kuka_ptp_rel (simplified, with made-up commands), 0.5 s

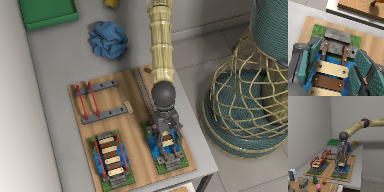R joints 90 -14 80 76 101 53 -19, 576 520 902, -12 46 -88, 96 27 1, 57. Torso joints 644. Camera 711 1081 2299, -3 -48 -88, -100 3 2

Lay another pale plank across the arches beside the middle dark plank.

PTP_REL {A1 -0.52, A2 0.06, A3 -0.45, A4 -0.02, A5 -0.35, A6 -0.43, A7 -0.10}
GRIP(47.3)
